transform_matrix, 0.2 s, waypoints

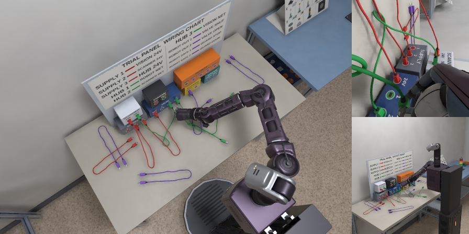R 582 -51 119, 73 -14 -67, 21 98 2, 4, tips 13 26 104, 14 48 106, 5 38 52, -8 35 47, -18 35 43. Base. Camera 153 259 1322, 32 -22 -92, -58 -81 -1
matrix: -0.649 0.207 0.732 0.582 0.150 0.978 -0.144 -0.051 -0.746 0.016 -0.666 0.119; gripper: 0.004; thumb: 0.013 0.026 0.104; index: 0.014 0.048 0.106; middle: 0.005 0.038 0.052; ring: -0.008 0.035 0.047; little: -0.018 0.035 0.043
base: 0.000 0.000 0.000

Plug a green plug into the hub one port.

matrix: -0.668 0.061 0.741 0.599 0.058 0.998 -0.029 -0.014 -0.742 0.023 -0.670 0.083; gripper: 0.000; thumb: 0.014 0.038 0.101; index: 0.015 0.037 0.101; ring: -0.009 0.035 0.047
